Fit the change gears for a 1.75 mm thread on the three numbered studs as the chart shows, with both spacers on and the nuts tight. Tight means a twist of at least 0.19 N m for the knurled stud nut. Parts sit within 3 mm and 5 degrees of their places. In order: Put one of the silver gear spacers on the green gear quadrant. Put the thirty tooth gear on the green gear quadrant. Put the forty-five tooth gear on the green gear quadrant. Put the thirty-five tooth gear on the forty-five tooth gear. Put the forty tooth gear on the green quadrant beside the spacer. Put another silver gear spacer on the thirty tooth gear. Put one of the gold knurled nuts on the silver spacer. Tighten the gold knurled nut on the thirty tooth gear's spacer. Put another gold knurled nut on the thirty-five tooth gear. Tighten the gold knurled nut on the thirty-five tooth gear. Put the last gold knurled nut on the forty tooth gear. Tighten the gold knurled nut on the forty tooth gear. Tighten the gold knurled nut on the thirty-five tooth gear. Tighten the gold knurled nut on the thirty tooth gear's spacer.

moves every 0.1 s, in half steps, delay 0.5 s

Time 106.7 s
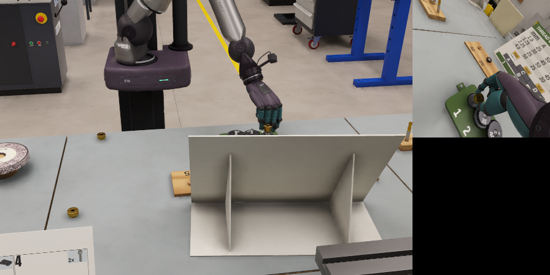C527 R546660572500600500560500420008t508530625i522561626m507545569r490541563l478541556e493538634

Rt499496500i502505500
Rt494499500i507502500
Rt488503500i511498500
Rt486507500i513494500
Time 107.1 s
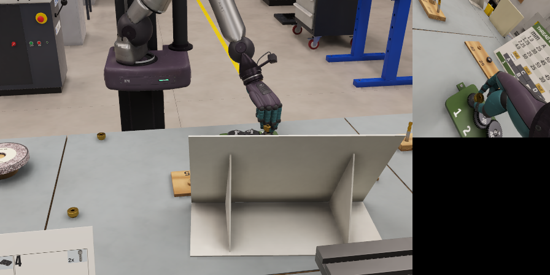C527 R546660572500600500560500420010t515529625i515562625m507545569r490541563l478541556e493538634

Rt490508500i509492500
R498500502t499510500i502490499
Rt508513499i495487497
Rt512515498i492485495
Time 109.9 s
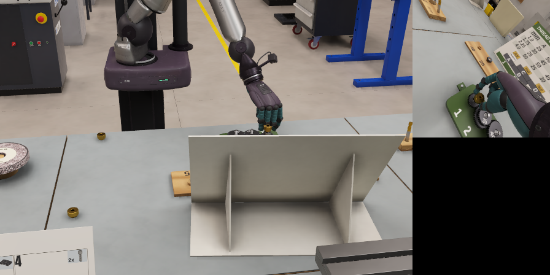C527 R546660572500600500560500420001t501535625i529557625m507545569r490541563l478541556e494538635

Rt513513496i494488495
Rt512514495i495487494
Rt511516495i496486495
Rt510517495
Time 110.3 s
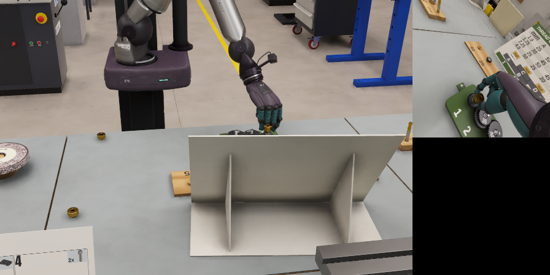C527 R546660572500600500560500420004t505532625i526559625m507545569r490541563l478541556e494538635

Rt503500500i497501500
Rt501498500i498503500
Rt501496499i499505499
Rt498497499i502503499
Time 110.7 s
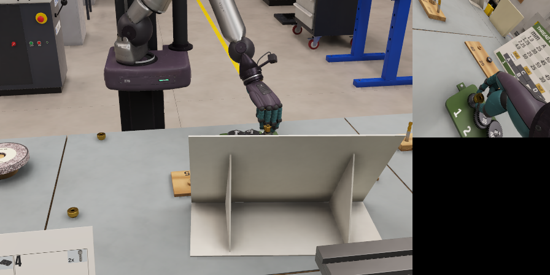C527 R546660572500600500560500420009t511529625i519562625m507545569r490541563l478541556e494538635

Rt493499500i508501500
Rt487504500i512497500
Rt486507500i513494500
Rt492509500i508492500
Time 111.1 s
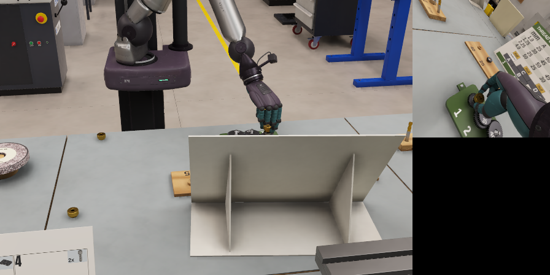C527 R547660573500600500560500420014t514526625i515565625m507545569r490541563l478541556e494538635

Rt501511500i500490499
Rt510514499i494486497
Rt512514498i492485495
Rt513509499i493489496
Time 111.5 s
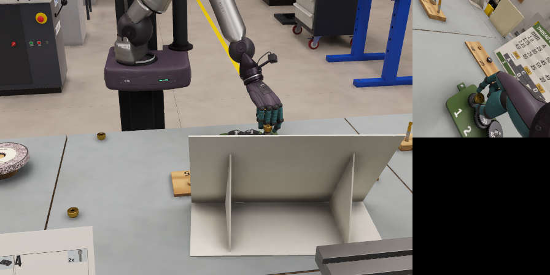C527 R547660573500600500560500420013t505527625i525565625m507545569r490541563l478541556e494538635

hold
Rt514510498
Rt513512497i494489495
Rt513513495i494488494
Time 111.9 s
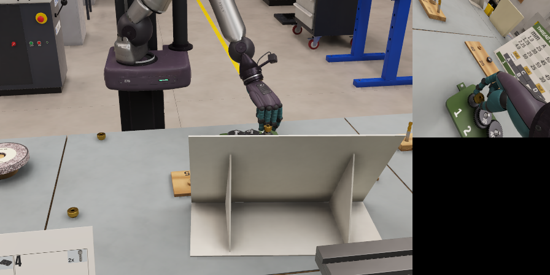C527 R546660573500600500560500420001t501535625i529557625m507545569r490541563l478541556e494538635

Rt512514495
Rt511515494i496486494
R498498502t510516495
hold
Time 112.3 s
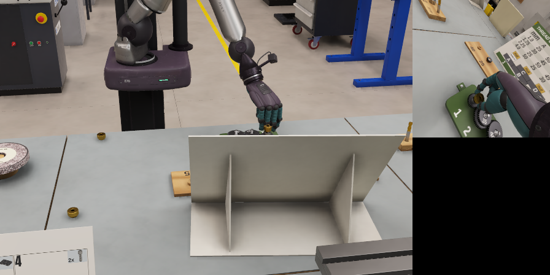C527 R546660572500600500560500420005t505532625i525559626m507545569r490541563l478541556e494538635

Rt502499500i498502500
Rt500496500i499505500
Ri500505500
Rt495498500i505503500
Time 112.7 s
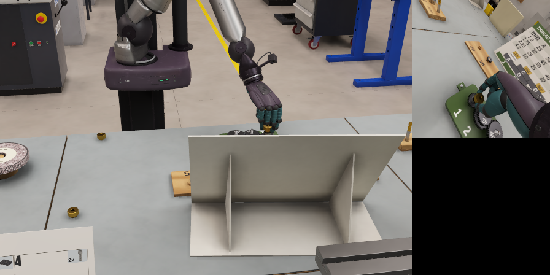C527 R546660572500600500560500420009t512529625i518562625m507545569r490541563l478541556e494538635

Rt489502500i511499500
Rt486506500i514494500
Rt489508500i511492500
Rt497510499i503491499
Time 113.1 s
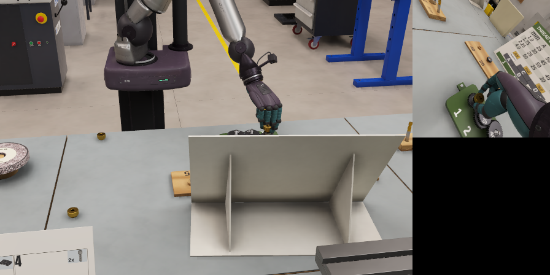C527 R546660572500600500560500420014t515526625i515565625m507545569r490541563l478541556e494538635

Rt506513499i495488497
Rt512515497i492485495
Rt513509499i493489496
Rt513509499
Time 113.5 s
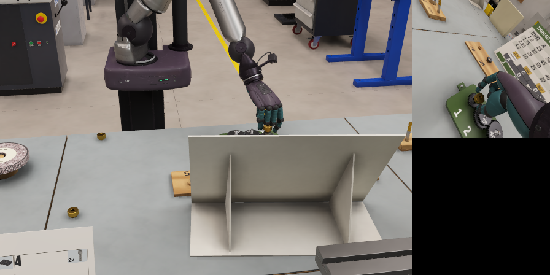C527 R546660572500600500560500420011t502528625i528564625m507545569r490541563l478541556e494538635

Rt513509499
Rt513511497i495489495
Rt513512496i494488495
Rt513513495i494488494
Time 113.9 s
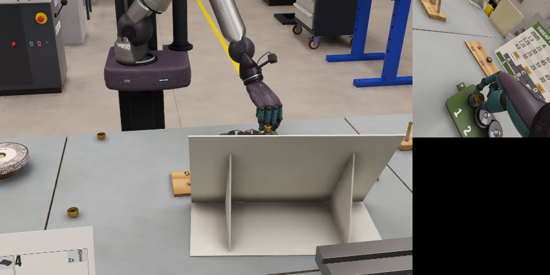C527 R546660572500600500560500420000t501535624i528557625m507545569r490541563l478541556e494538635

Ri494487494
Rt511516495
Ri497486495
Rt503500499i497501500
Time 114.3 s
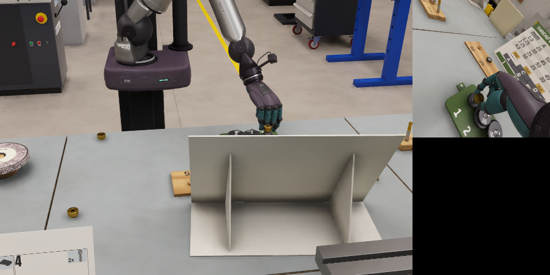C527 R546660572500600500560500420005t506532625i525559625m507545569r490541563l478541556e494538635

Rt501497499i498504500
Rt500496499i500505500
Rt497498500i503503500
Rt491500500i509500500
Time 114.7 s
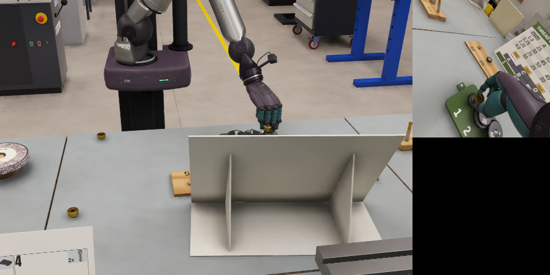C527 R546660572500600500560500420010t513529625i517562625m507545569r490541563l478541556e494538635

Rt487504500i513496500
Rt487507500i513493500
Rt493509500i506492499
Rt503512500i499489498
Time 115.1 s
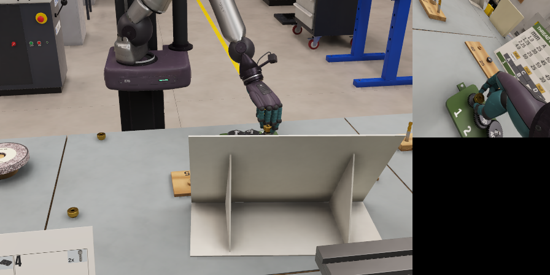C527 R547660573500600500560500420015t514526624i515566625m507545569r490541563l478541556e494538635

Rt511515499i493486496
Rt512514498i492486496
Rt513509499i493489496
Ri494489496
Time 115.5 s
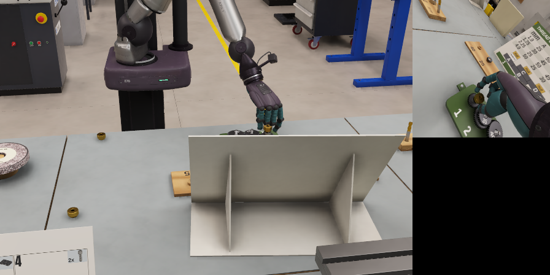C527 R546660572500600500560500420009t500529624i530562625m507545569r490541563l478541556e494538635

Rt513510498i494489495
R498500502t513511497
Rt513513495i494488494
Rt512514495
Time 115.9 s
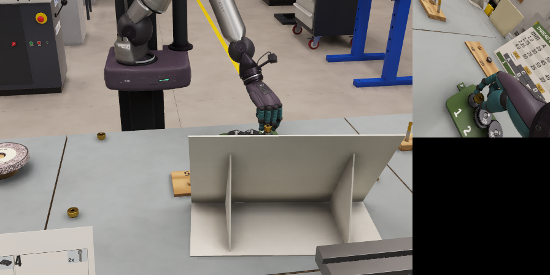C527 R546660572500600500560500420001t502535625i527557625m507545569r490541563l478541556e494538635

Rt512515495i496486495
Ri497486495
hold
Rt502498500i498503500
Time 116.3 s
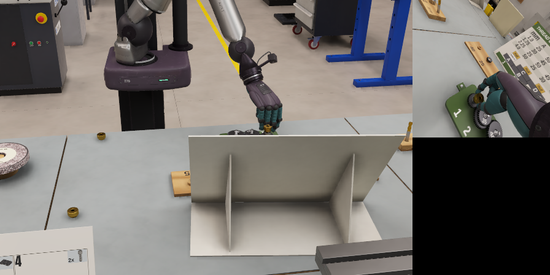C527 R546660572500600500560500420007t507531625i523560626m507545569r490541563l478541556e493538635

Rt500496499i500505500
Rt498496499i502505500
Rt493499500i506502500
Rt488503500i512498500
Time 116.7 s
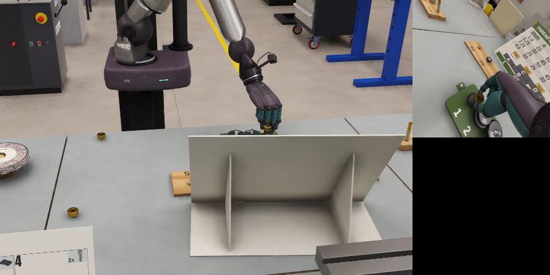C527 R546660572500600500560500420010t514529625i516562625m507545569r490541563l478541556e494538635

Rt486507500i513494500
Rt490508500i509492500
Rt499510500i501490499
Rt508513499i495487497
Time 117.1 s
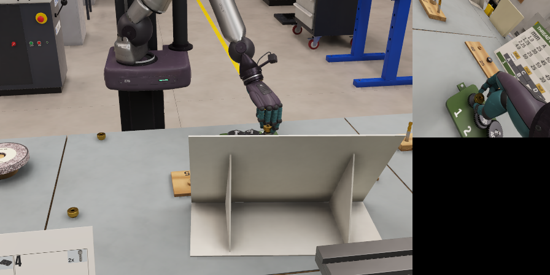C527 R547660573500600500560500420016t514525624i516567625m507545569r490541563l478541556e494538635

Rt512515498i492485495
Rt514509499i494489496
Ri494489496
Rt513509498i494489495
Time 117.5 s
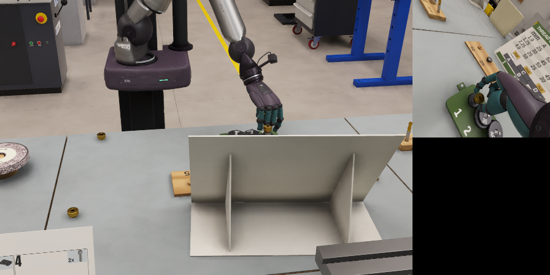C527 R546660572500600500560500420006t499531625i530561626m507545569r490541563l478541556e494538635

Rt513511497
Rt513512496i494488494
Rt512514495i494487494
Rt512515495
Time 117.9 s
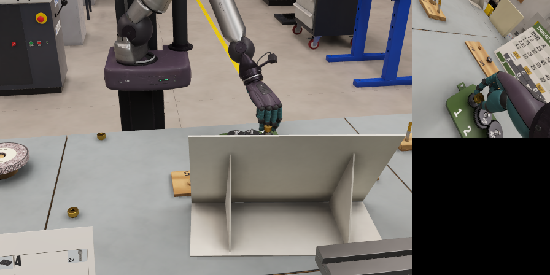C527 R546660572500600500560500420002t503534625i527558626m507545569r490541563l478541556e494538635

Ri496486495
Rt509517495
Rt503500499i498502500
Rt501497499i500504500
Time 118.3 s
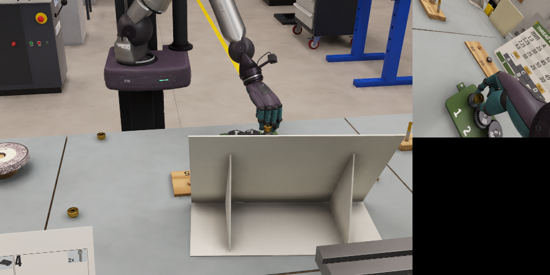C527 R546660572500600500560500420007t508530625i523560626m507545569r490541563l478541556e494538635

Rt500496499i501505499
Rt496498500i504503500
Rt490501500i509500500
Rt486505500i513495500
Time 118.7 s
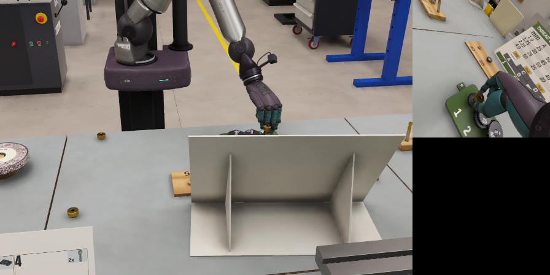C527 R546660572500600500560500420010t515529625i515562625m507545569r490541563l478541556e494538635

Rt487507500i512493500
Rt495509500i505491499
Rt505512499i497488498
Rt512515498i492485496
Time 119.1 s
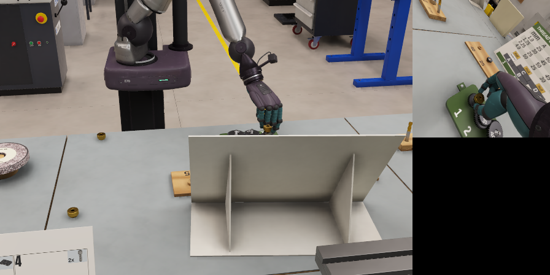C527 R547660573500600500560500420016t513525624i518567625m507545569r490541563l478541556e494538635

Rt514510499
Ri494490496
Ri494490495
Rt512511497
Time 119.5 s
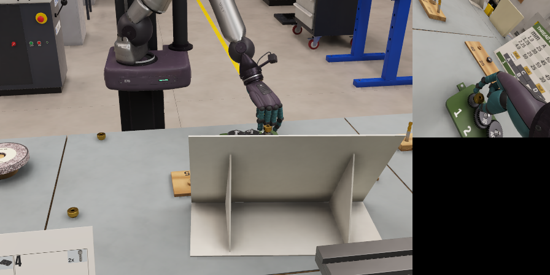C527 R546660572500600500560500420004t500533625i530559625m507545569r490541563l478541556e494538635

Rt513512496i494488494
Ri494488495
Rt513514496i494487495
Rt511515495i495486495
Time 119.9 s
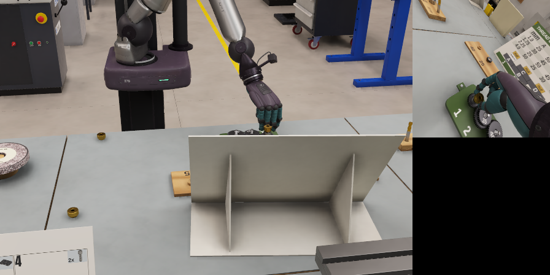C527 R546660572500600500560500420003t504533625i527558626m507545569r490541563l478541556e494538635

Rt510516495i497486495
Rt503500499i497501500
Rt501498499i499503500
Rt500496500i500505500
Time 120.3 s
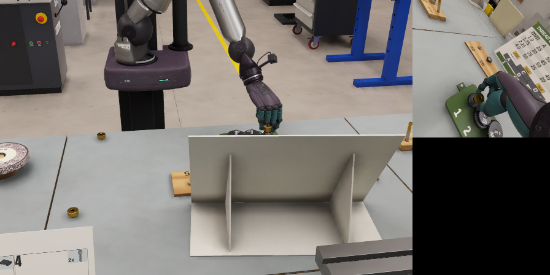C527 R546660572500600500560500420008t509530625i522561625m507545569r490541563l478541556e494538635

Rt498498500i502504500
Rt493500500i508501500
Rt487504500i512497500
Rt486507500i513493500
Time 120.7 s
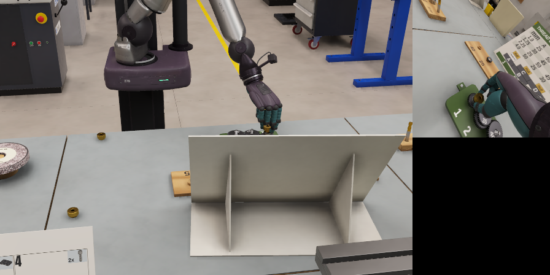C527 R546660572500600500560500420011t514527625i515563626m507545569r490541563l478541556e494538635

Rt492508499i508492499
Rt501511499i500490498
Rt510514498i494486496
Rt512514498i492486495
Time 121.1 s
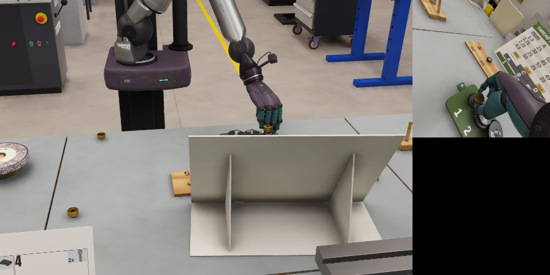C527 R546660572500600500560500420015t510525625i520567626m507545569r490541563l478541556e494538635

Rt513509499i493489496
Rt513508499
Rt513509498i494489495
R498500502t513511497
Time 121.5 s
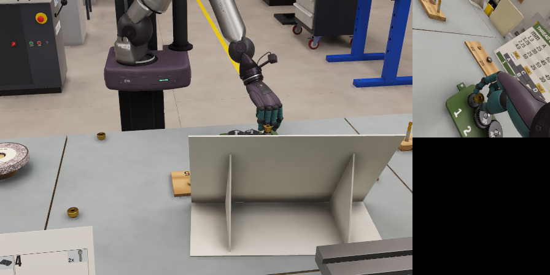C527 R546660572500600500560500420001t501534624i529557625m507545569r490541563l478541556e494538635

Rt513513496i495488495
Ri495488495
Rt512515495i495487494
Rt511516495i496486495
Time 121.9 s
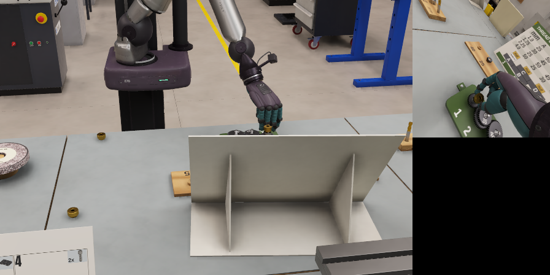C527 R546660572500600500560500420004t504533625i526558625m507545569r490541563l478541556e494538635

hold
Rt503499500i497502500
Rt501496500i498505500
Ri500505500
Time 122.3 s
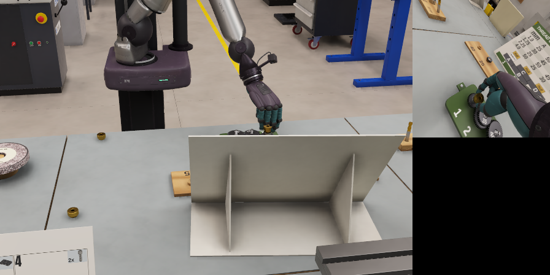C527 R546660572500600500560500420008t509530625i521561626m507545569r490541563l478541556e494538635

Rt495498500i505502500
Rt489502500i511498500
Rt486506500i514494500
Rt489508499i510493499
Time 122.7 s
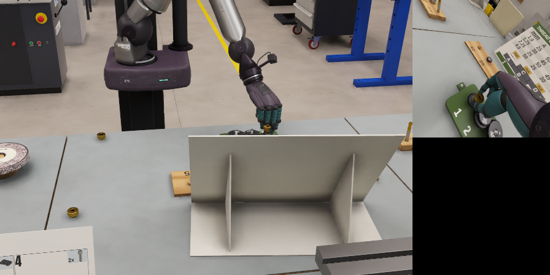C527 R546660572500600500560500420011t514528625i516563626m507545569r490541563l478541556e494538635

Rt497509499i503491499
Rt506512499i495488497
Rt512514498i493485496
Rt514510499i494489496
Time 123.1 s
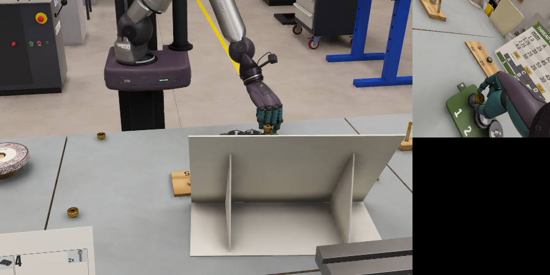C527 R547660573500600500560500420013t504527625i526565626m507545569r490541563l478541556e494538635

hold
Rt513509498i493490495
Rt513511497
Rt513512496i494488494
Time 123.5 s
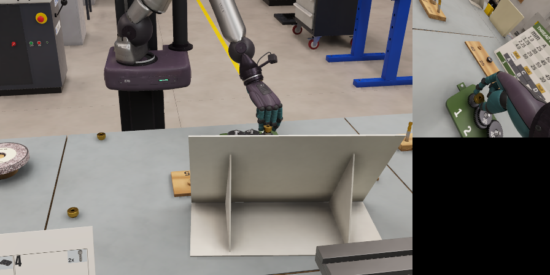C527 R547660572500600500560500420001t501534624i528557625m507545569r490541563l478541556e494538635

Ri494488495
Rt512515495
Ri495486495
Rt509517495
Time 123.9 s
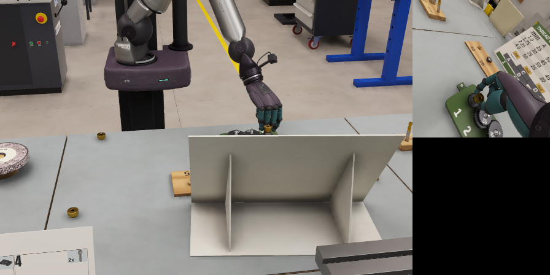C527 R546660572500600500560500420005t505532625i526559625m507545569r490541563l478541556e494538635

Rt503500500i498501500
Rt501497499i500504500
Rt500496500i500505500
Rt497497499i503503499
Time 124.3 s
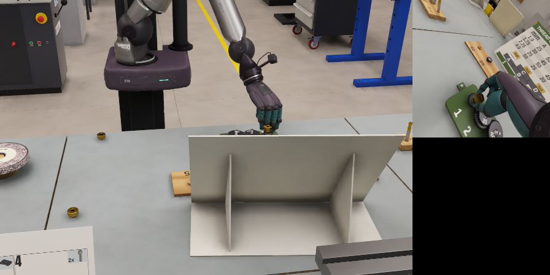C527 R546660572500600500560500420009t511529625i519562625m507545569r490541563l478541556e494538635

Rt491500500i508500500
Rt487505500i513496500
Rt487508500i513493500
Rt494509500i507492500
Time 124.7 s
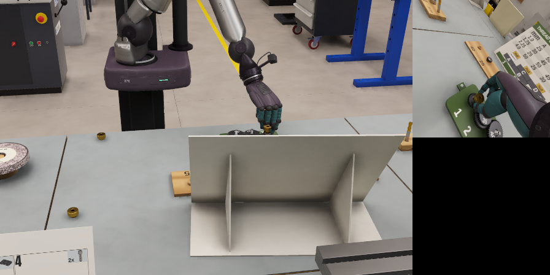C527 R546660572500600500560500420013t515527625i515565625m507545569r490541563l478541556e494538635

Rt503511499i499489498
Rt510514498i493486496
Rt512514498i492486495
Rt513509499i493489496
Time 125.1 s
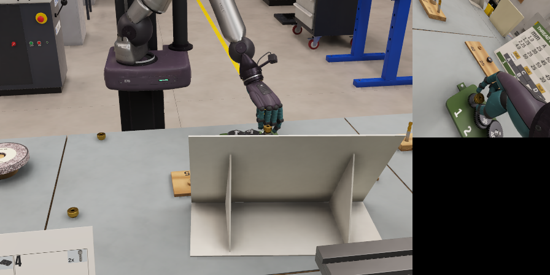C527 R547660573500600500560500420013t504527625i526565625m507545569r490541563l478541556e494538635

hold
Rt514510498i494489495
Rt513511497i494489495
R498500502t513513496i494488495
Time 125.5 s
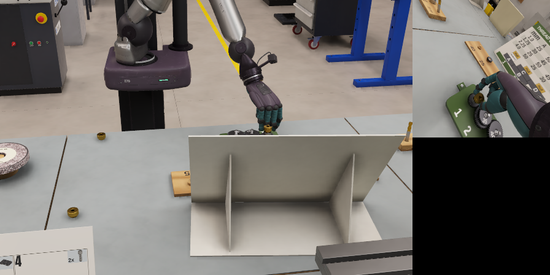C527 R546660572500600500560500420000t502535624i529556625m507545569r490541563l478541556e494538635

Rt512514495i494487494
Rt511515495
Rt510516495i497486495
hold
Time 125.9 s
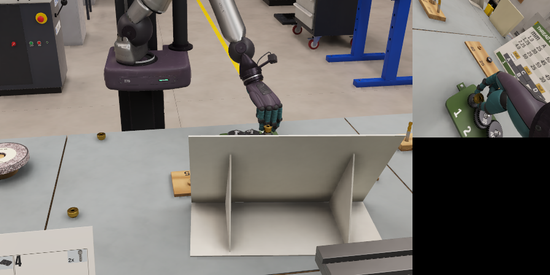C527 R546660572500600500560500420005t505532625i525559626m507545569r490541563l478541556e494538635

Rt502499499i498503500
Rt500496500i499505500
Rt498496500i501505500
Rt493499500i506502500
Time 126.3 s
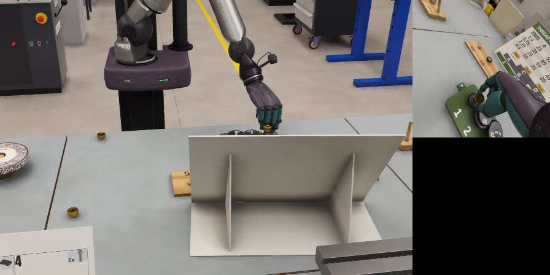C527 R546660572500600500560500420010t512529625i518562625m507545569r490541563l478541556e494539635

Rt488503500i511498500
Rt486507500i513494500
Rt491508499i509492499
Rt500510499i502490498
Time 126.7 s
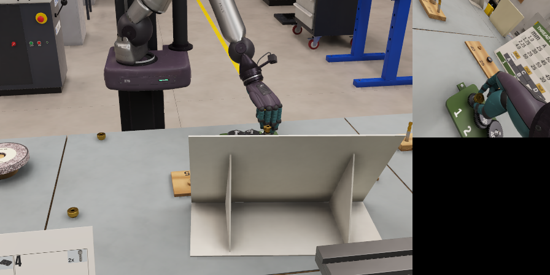C527 R546660572500600500560500420014t514526625i515565625m507545569r490541563l478541556e494539635

Rt508513499i495487497
Rt512514498i493486495
Rt513509499i493489496
Rt513509499
